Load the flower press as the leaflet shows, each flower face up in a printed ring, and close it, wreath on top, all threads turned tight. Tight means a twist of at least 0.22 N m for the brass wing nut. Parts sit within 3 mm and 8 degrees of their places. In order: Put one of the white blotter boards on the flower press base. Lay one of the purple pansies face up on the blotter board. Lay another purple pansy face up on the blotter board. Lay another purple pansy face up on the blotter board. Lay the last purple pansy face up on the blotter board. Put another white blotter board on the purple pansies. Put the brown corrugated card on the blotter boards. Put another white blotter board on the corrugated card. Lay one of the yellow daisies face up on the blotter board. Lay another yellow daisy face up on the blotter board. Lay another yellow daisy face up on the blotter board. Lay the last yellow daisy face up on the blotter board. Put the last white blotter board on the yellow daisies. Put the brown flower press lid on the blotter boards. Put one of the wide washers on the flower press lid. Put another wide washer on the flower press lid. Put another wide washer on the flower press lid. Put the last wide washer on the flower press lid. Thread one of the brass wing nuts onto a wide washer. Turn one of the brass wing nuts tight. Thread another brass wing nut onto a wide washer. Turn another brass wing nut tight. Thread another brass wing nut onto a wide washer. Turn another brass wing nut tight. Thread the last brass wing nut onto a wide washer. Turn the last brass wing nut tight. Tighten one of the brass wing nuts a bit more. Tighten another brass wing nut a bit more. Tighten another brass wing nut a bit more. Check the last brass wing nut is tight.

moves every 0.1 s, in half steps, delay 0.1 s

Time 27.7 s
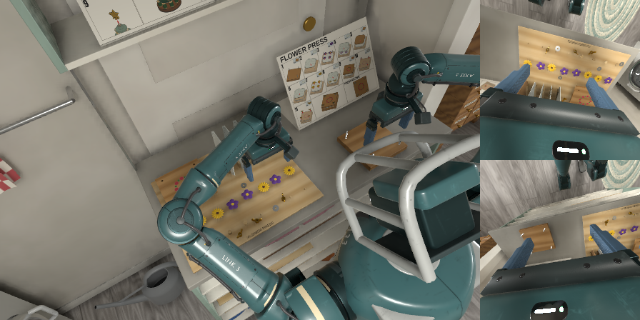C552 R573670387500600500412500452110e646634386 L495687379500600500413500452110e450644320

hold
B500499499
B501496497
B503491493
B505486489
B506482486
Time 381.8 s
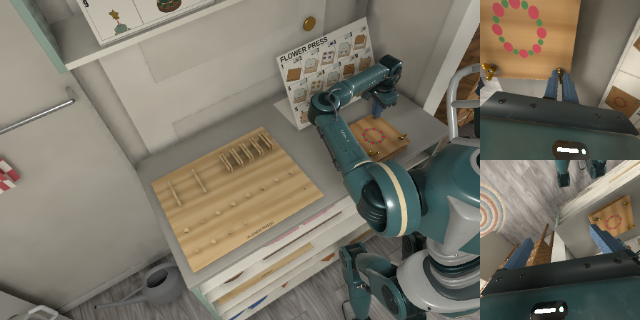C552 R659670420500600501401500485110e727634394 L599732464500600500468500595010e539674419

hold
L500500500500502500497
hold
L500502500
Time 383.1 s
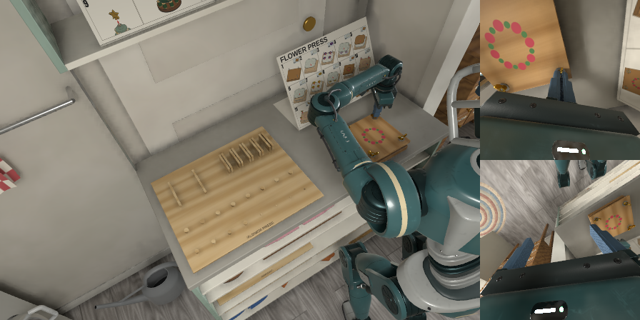C552 R659670420500600501401500485110e727634394 L599732464500600500511500599003e539674419

L500510500500594500500
L500510500500592500500
L500510500500594500500
L500510500500592500500
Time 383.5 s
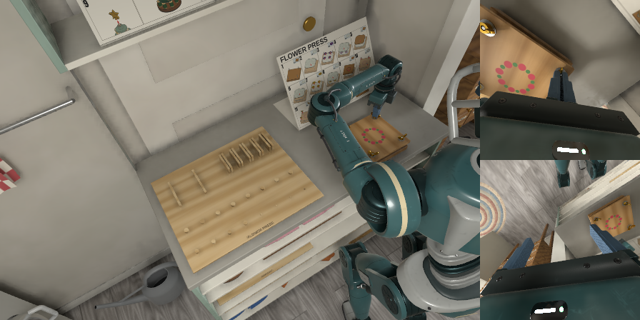C552 R659670420500600501401500485110e727634394 L599732464500600500571500571003e539674419

L500510500500588500504
L502510501500558500500
hold
L502510501501508498500
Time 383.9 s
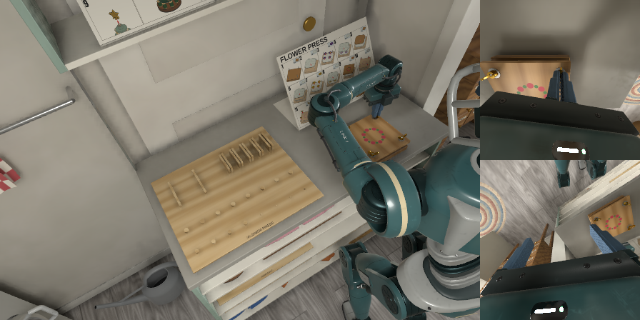C552 R659670420500600501401500485110e727634394 L599732464500600500597500523004e539675419

hold
hold
hold
L502510501500530500500
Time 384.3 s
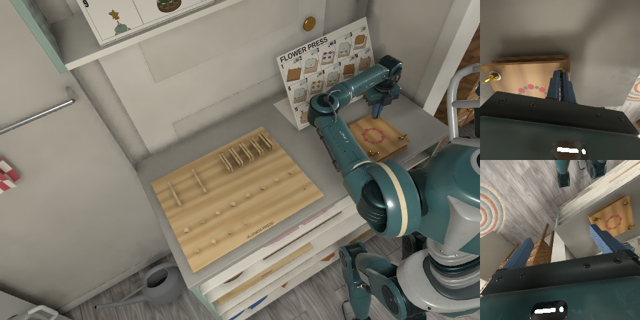C552 R659670420500600501401500485110e727634394 L599732464500600500598500522004e539675419

L502510501500556500500
L502510501500564500504
L502510501500562500500
L502510501500542500500
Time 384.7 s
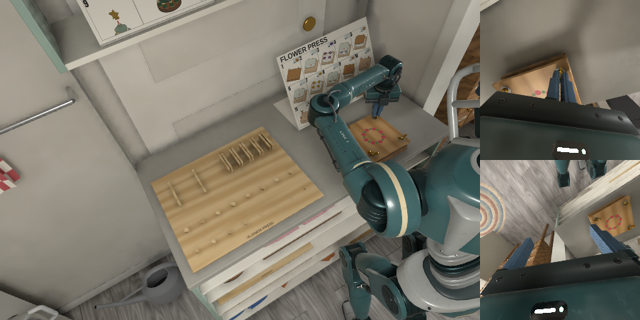C552 R659670420500600501401500485110e727634394 L599732464500600500599500487005e539675419

L502510501501518498504
hold
hold
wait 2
L502510501500536500500
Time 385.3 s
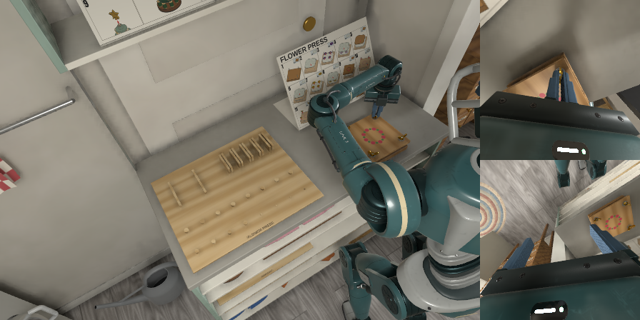C552 R659670420500600501401500485110e727634394 L599733464500600500597500476006e539676419

L502510501500568500500
L502510501500580500504
L502510501500578500500
L502510501500552500500
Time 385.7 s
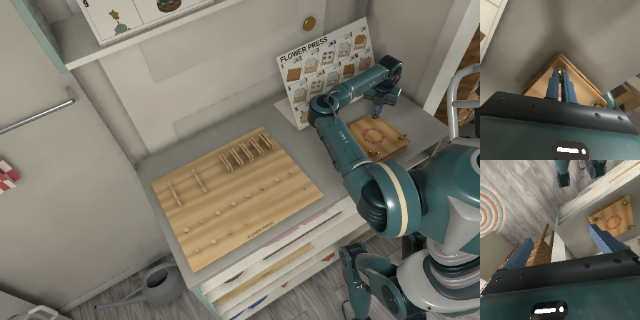C552 R659670420500600501401500485110e727634394 L599733464500600500582500442007e539676419

L502510501500522500504
hold
hold
hold
hold
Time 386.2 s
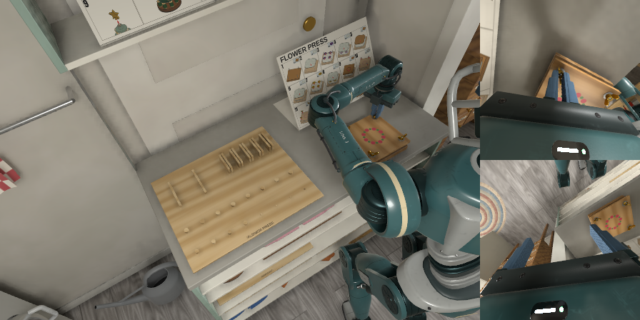C552 R659670420500600501401500485110e727634394 L599733464499600500568500426008e539676419

hold
L502504501
L502502501498506499510
L502500501498504499508
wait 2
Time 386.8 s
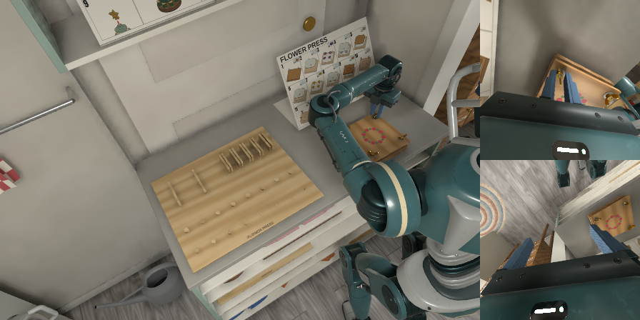C552 R659670420500600500401500485110e727634394 L599733464500600499567500426016e539676419

L500496500
L500476500
L497460498500494500510
L483470490500456500500
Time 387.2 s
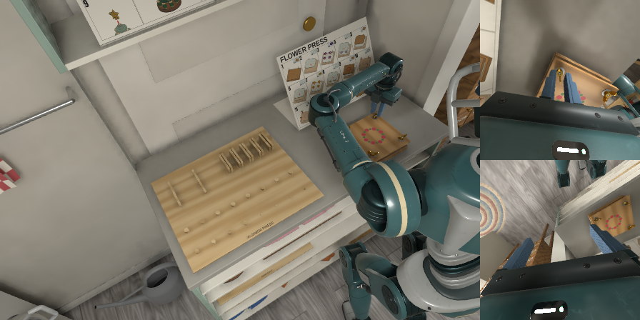C552 R659670420500600501401500485110e727634394 L599729464500600499567500426016e539675419

L470490484500418500500
L462500481500398500500
L462502478500396500500
L462502478500394500500e461486482
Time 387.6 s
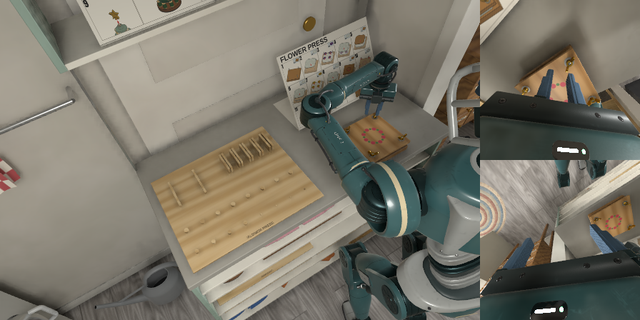C552 R659670420500600501401500485110e727634394 L594727461500600500595500468026e533673417

L461502479497394500500e464486482
L461500479497394500500e462494481
L462502478498396499500e462498481
L463502479500396500500
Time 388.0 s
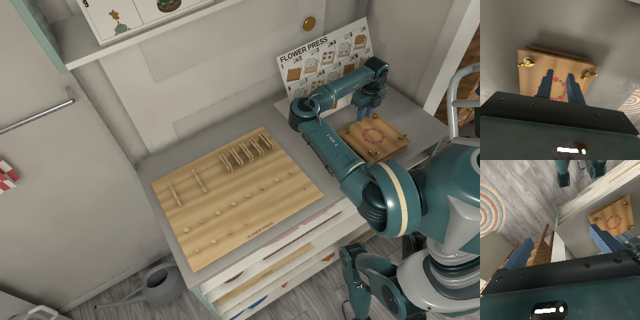C552 R659670420500600501401500485110e727634394 L584727456500600500584500554026e524671413

L461502479499394502500
L462500481497394500500
L465500480498396499500
L465504480500402500500
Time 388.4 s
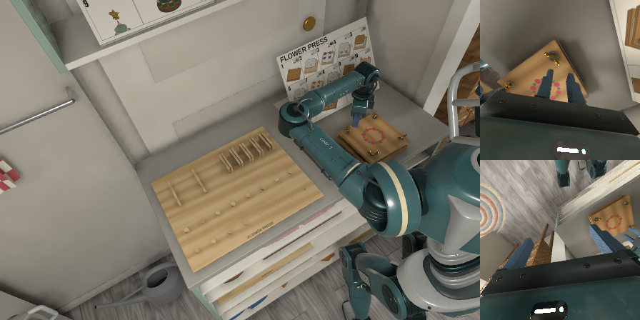C552 R659670420500600501401500485110e727633394 L576727452500600500520500598026e516670408

L468508482499416502500
L481506489497448500500
L493502495498480499500
L498500499500496500500
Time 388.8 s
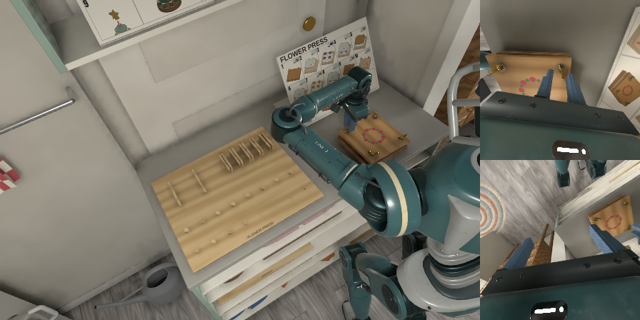C552 R659670420500600500401500485110e727633394 L570728448500600500470500595026e510670403

hold
hold
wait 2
L500506503500500500503
L499512504
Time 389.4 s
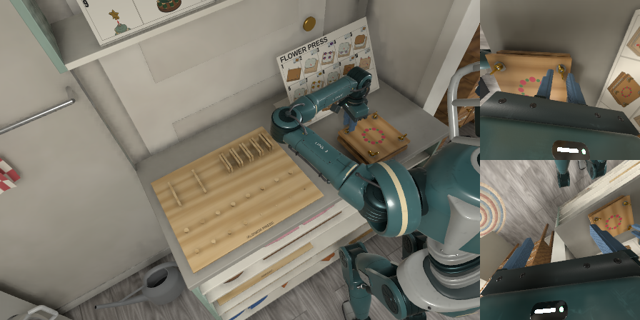C552 R659670420500600501401500485110e727633394 L570728448500600500469500595026e510670403

L499516504
L499518502
L500514500
L500508500
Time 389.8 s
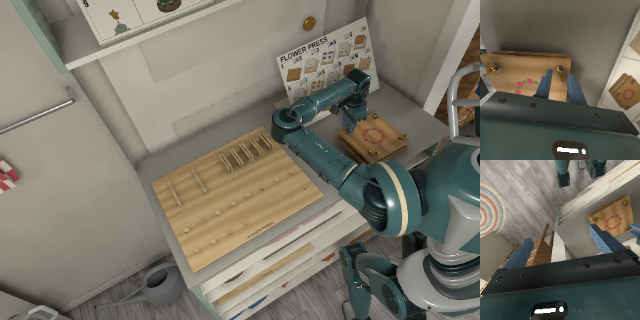C552 R659670420500600501401500485110e727633394 L570731449500600500469500595029e510671404

L500504500
hold
L500500500500500500493
hold
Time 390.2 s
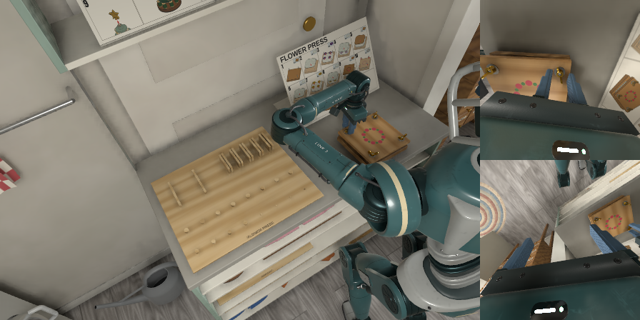C552 R659670420500600501401500485110e727633394 L570732449500600500469500595029e510672404

L500500500500500500493
hold
L500500500500500500493
hold
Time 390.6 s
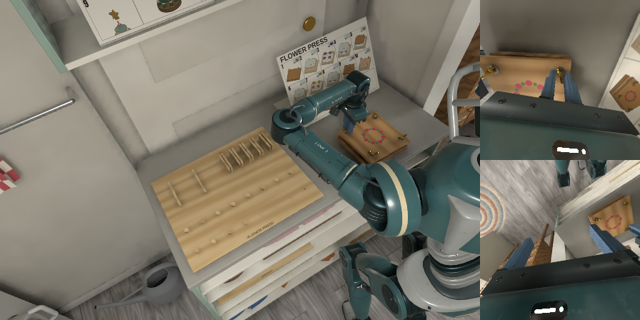C552 R659670420500600501401500485110e727633394 L570732449500600500469500595017e510672404

L500500500500500500496
hold
L500500500500500500497
hold
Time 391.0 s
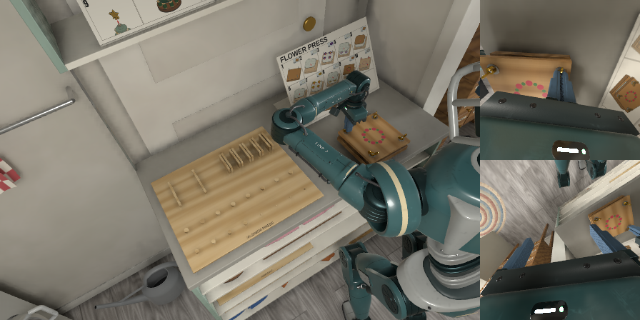C552 R659670420500600501401500485110e727633394 L570732449500600500469500595003e510672404

hold
L500506500500500500504
L500510500
hold
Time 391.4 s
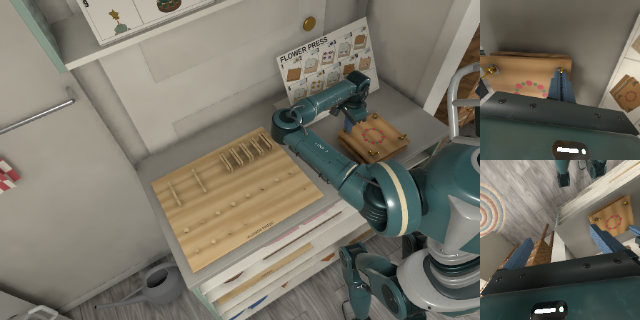C552 R659670420500600501401500485110e727633394 L570732449500600500469500595002e510672404

hold
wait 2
L500512500500546500500e502502501
L500512500500592500500e500502500
L500512500500610500500e500504500
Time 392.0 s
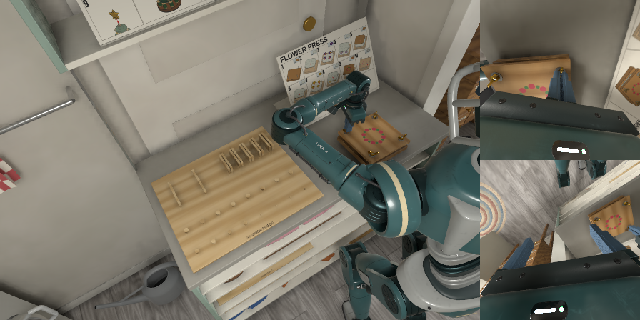C552 R659670420500600501401500485110e727633394 L570732449500600500492500600002e510672404

L499512502500610500500
L499512502500610500500
L500512503500610500500
L500512503501612498500
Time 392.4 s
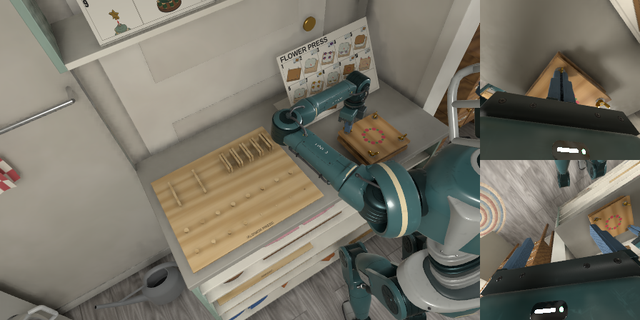C552 R659670420500600501401500485110e727634394 L570732449500600500568500574002e510672404

L500512503501610498500
L502512504501610498500e498502499
L502512504501612498500
L502512504501612498500
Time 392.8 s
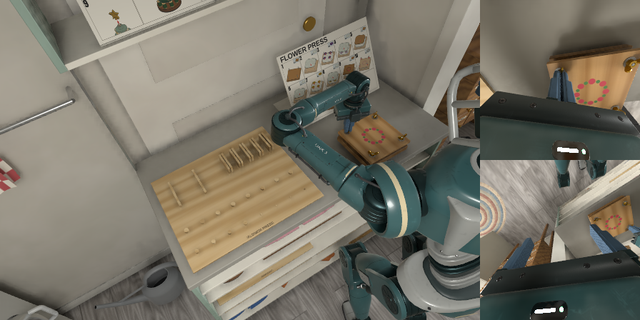C552 R659670419500600501401500485110e727634394 L570732448500600499600500501002e510673404

L502512504501612498500
L504512505501610498500
L505512503501610498500
L505512503501614498500e498502499
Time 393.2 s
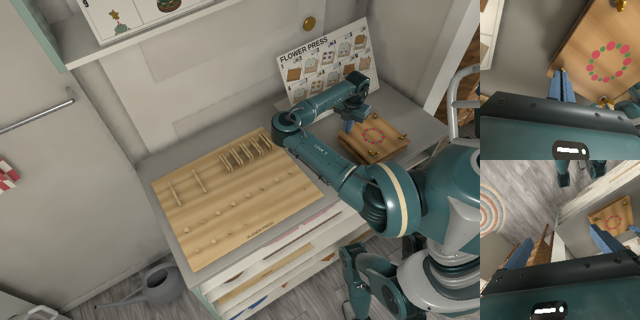C552 R659670419500600501401500485110e727634394 L569732449499600499568500427002e510674404

L505512503501612498500
L506512502501612498500
L506512502500610497504
L499500502500468500504
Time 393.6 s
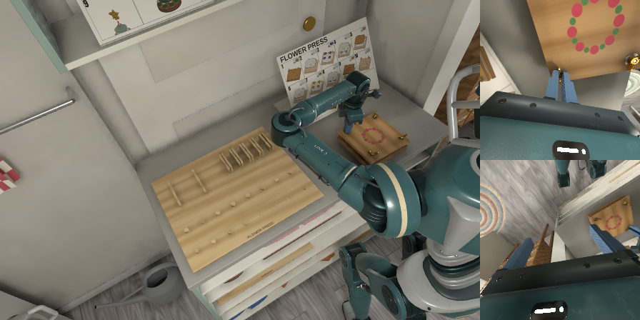C552 R659670420500600501401500485110e727634394 L570733449499600500505500400008e510674404

L497500500500426500504
L497500500500458500504
L499500502500494500504
hold
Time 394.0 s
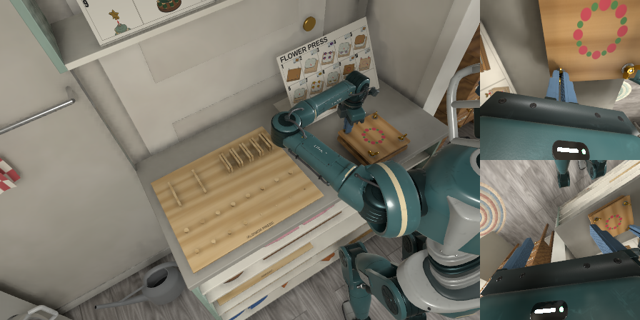C552 R659670420500600501401500485110e727634393 L570733449499600500519500402005e510675404

L499500502502502501504
L499500502502502501511
hold
hold
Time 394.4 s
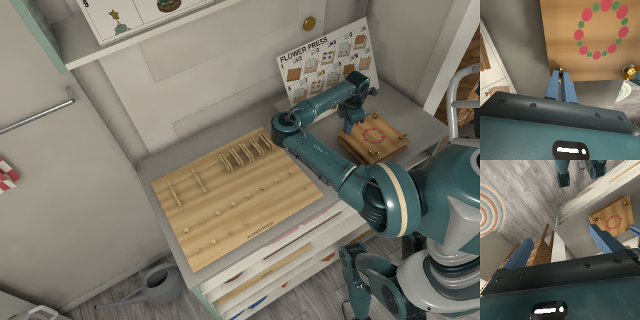C552 R659670420500600501401500485110e727634394 L569733449499600500520500402012e510675404

hold
L501488498
L501466498
L515462496500476500510
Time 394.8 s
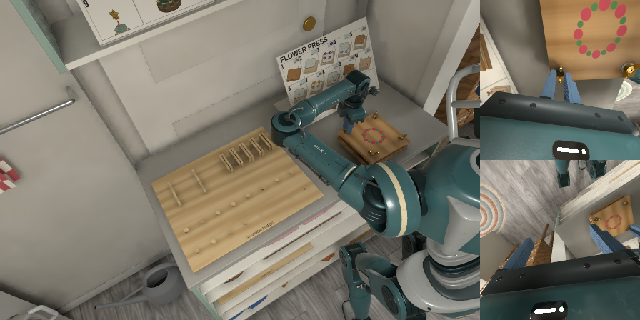C552 R659670420500600501401500485110e727634394 L569731449499600500519500402016e510674404

L537480489499432502500e523482516
L556496483499402502500e531482522
L562502482500392500500e537484524
L560502481500390500500
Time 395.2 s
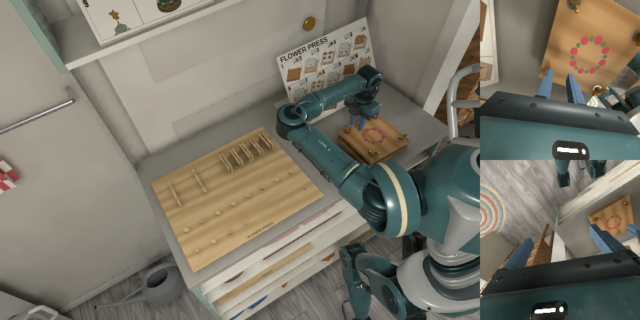C552 R659670420500600501401500485110e727634394 L578727446499600500566501425026e514670406

L560500481500390500500
L560500481500392500500
L562502482498390499500
L562500482498390499500
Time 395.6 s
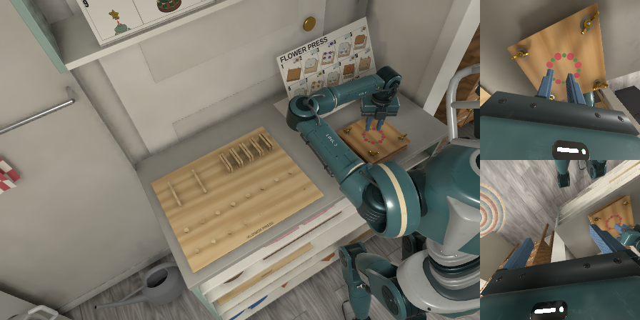C552 R659670420500600501401500485110e727634393 L592727442499600499600501498026e522668411

L559500483500390500500
L559500483500390500500
L560500484500390500500
L559504483499394502500
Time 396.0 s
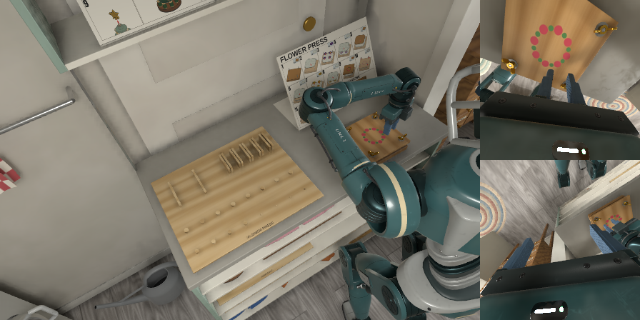C552 R659670420500600501401500485110e727634393 L605727439500600499569500572026e532665415

L554508482500400500500
L540506489500426500500
L519502494500464500500
hold
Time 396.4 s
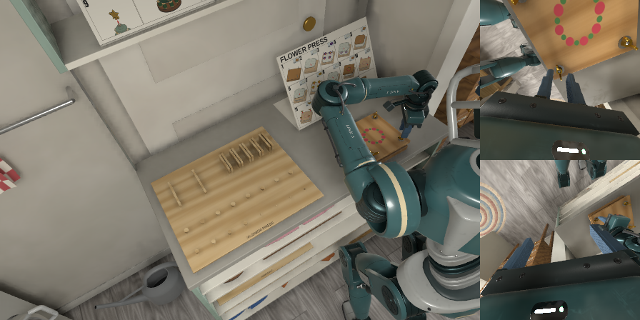C552 R659670420500600501401500485110e727634393 L615728436500600500514500599026e542663418

L500500500
hold
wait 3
L497506500500498500503
L497512500
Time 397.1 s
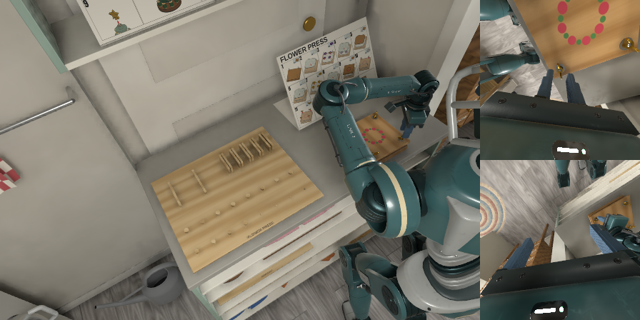C552 R659670420500600501401500485110e727634393 L615728436500600500512500599026e543662418

L498518499
L500518500
L501512498
L500508500
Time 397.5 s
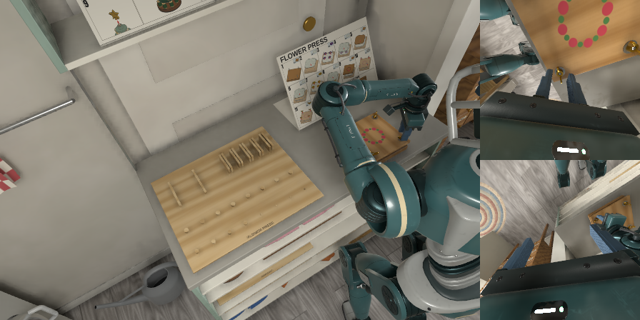C552 R659670420500600501401500485110e727634393 L615731436500600500512500599029e542664418

hold
hold
L500500500500500500493
hold
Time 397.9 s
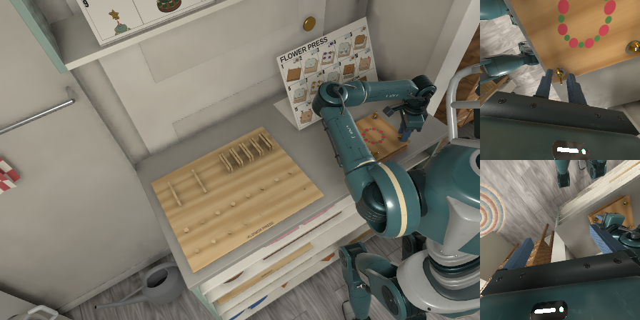C552 R659670420500600501401500485110e727634393 L615732436500600500512500599029e542665419

L500500500500500500493
L500500500500500500493
L500500500500500500493
L500500500500500500494
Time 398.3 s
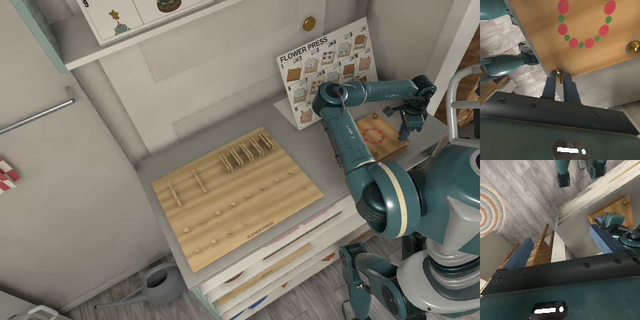C552 R659670420500600501401500485110e727634393 L615732436500600500512500599015e542665419

L500500500502500501496
hold
L500500500500500500497
hold
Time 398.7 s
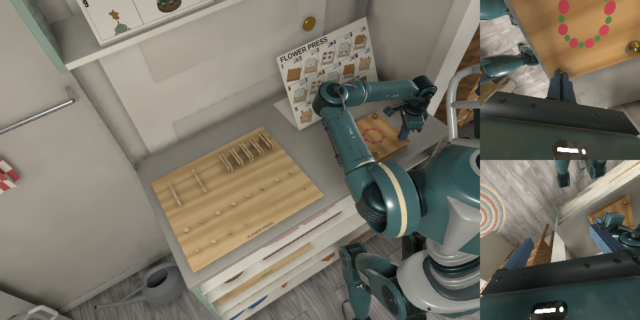C552 R659670420500600501401500485110e727634393 L615732435500600500512500599004e543664419

hold
L500504500500500500504
L500510500
hold
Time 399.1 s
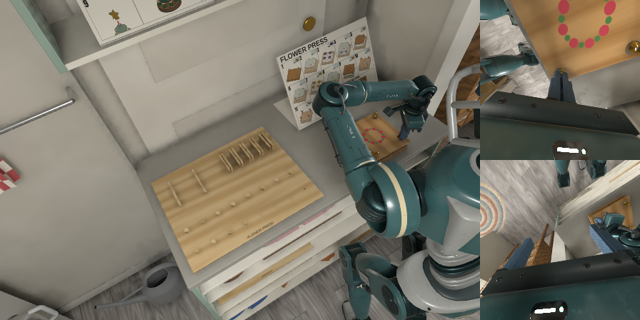C552 R659670420500600501401500485110e727634393 L615732435500600500512500599002e543664419

hold
hold
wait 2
L500510500500546500500
L500510500500592500500e500510503
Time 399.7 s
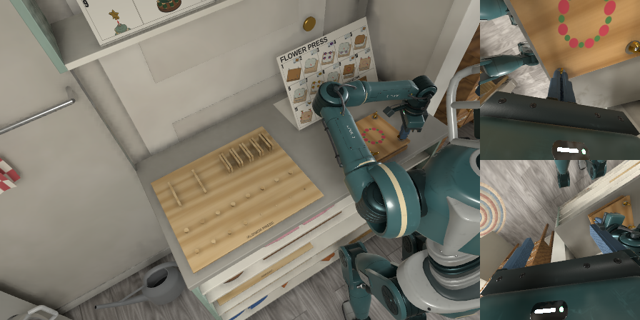C552 R659670420500600501401500485110e727634393 L615732435500600500516500599003e543664419

L500510500500608500500e500512503
L502510501500610500500e496514502
L502510501500612500500e496514502
L502510501500612500500
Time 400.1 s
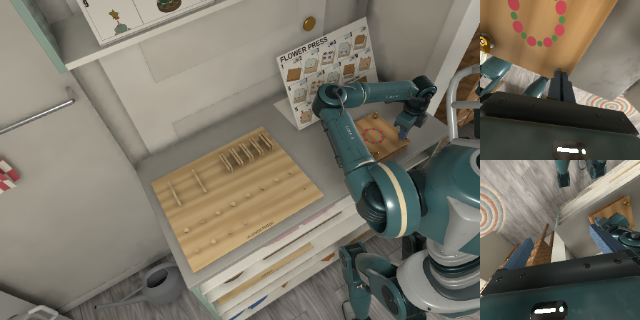C552 R659670420500600501401500485110e727634394 L615732435500600500582500558003e542666419

L502510501500612500500
L502510501500610500500
L502510501500612497500
L502510501500608497500
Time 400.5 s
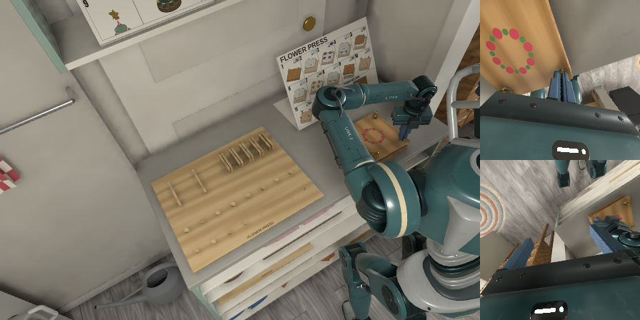C552 R659670420500600501401500485110e727634394 L615732435499600500598501479003e542669419

L502510501500582500500
L502510501500554500500
L502510501500542500500
L502510501500540500500
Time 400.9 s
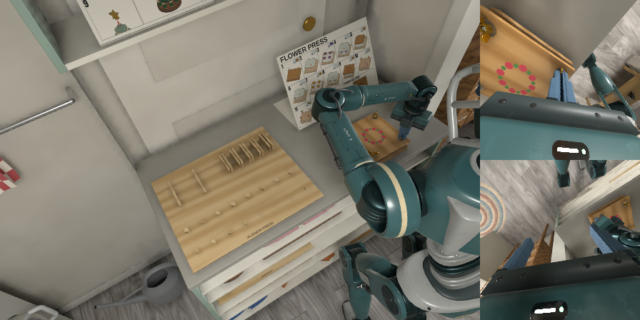C552 R659670420500600501401500485110e727634394 L615732435499600500576500435003e542671420

L502510501500540500500
L502510501500540500500
L502510501500540497500
L500500500500490500500
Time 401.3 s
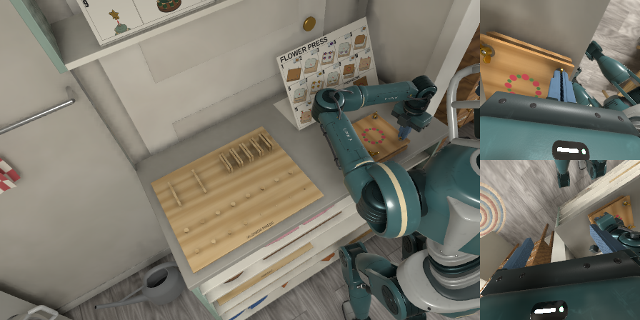C552 R659670420500600501401500485110e727634394 L615733435499600500553500415003e542671420

hold
hold
hold
hold
L502506501500514500500
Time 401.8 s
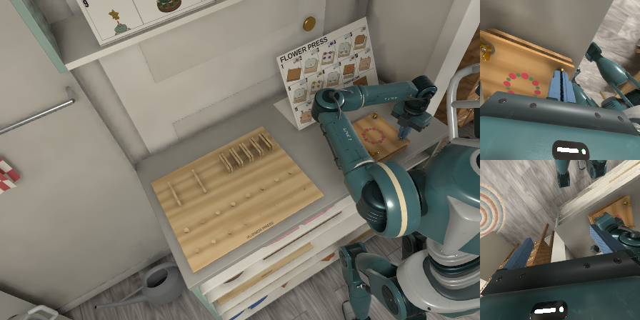C552 R659670420500600501401500485110e727634394 L615733435499600500559501419003e542671420

L503510502500526500500
L503510502500522500500
hold
hold
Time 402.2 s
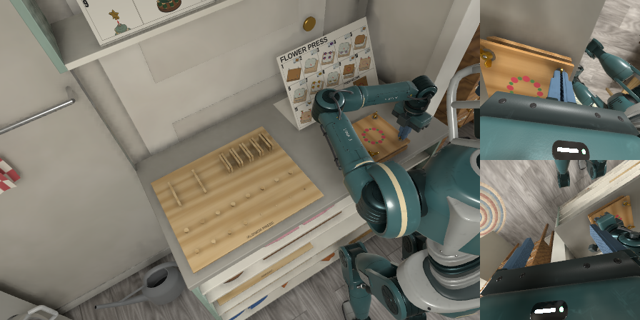C552 R659670420500600501401500485110e727634394 L615733435499600500550501413003e542671420

hold
hold
hold
hold
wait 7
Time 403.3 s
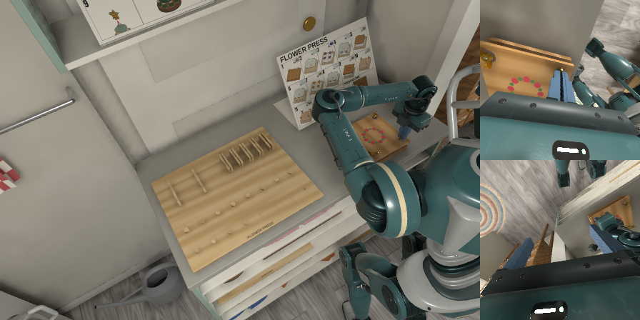C552 R659670420500600501401500485110e727634394 L615733435499600500549501413003e542672420

hold
hold
hold
L503506502
L503502502500502500513
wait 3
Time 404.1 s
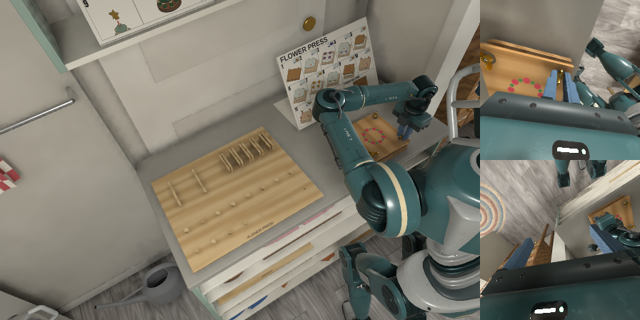C552 R659670420500600500401500485110e727634394 L615733436499600500548501413016e542672420

L500496500
L500476500
L497458498500494500510
L475470487500460500500
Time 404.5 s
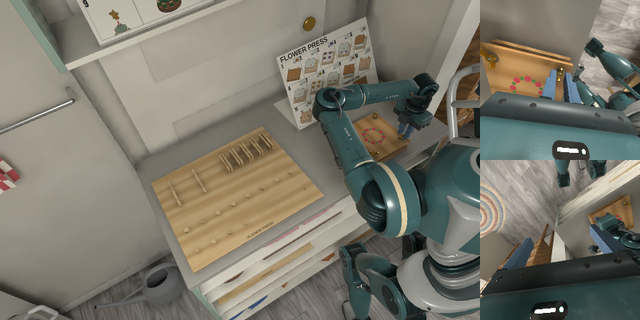C552 R659670420500600501401500485110e727634394 L615729436499600500549501413016e542671420

L456490476500422500500
L448500470500406500500
L446502469500402500500
L445502471500400500500
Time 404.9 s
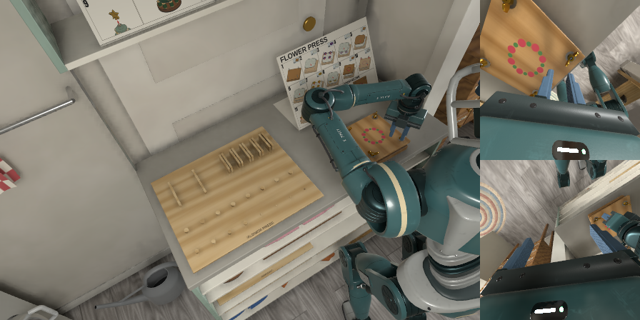C552 R659670420500600500401500485110e727634394 L606727430499600500588501453026e534667417

L446502472498402499500
L445500471498400499500e447484467
L446500469499402502500
L451504472499408502500
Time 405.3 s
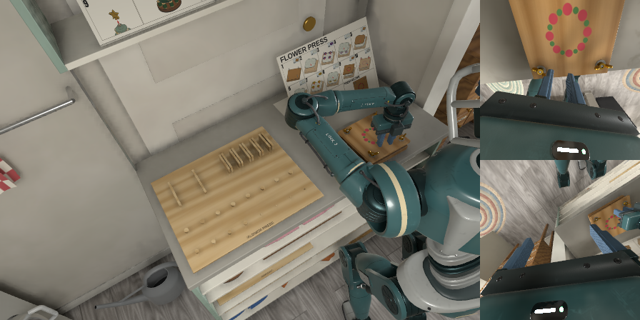C552 R659670420500600500401500485110e727634394 L594727424500600500597499525026e521665410

L456508476499420502500
L473506486500450500500
L492502494500482500500
L498502499
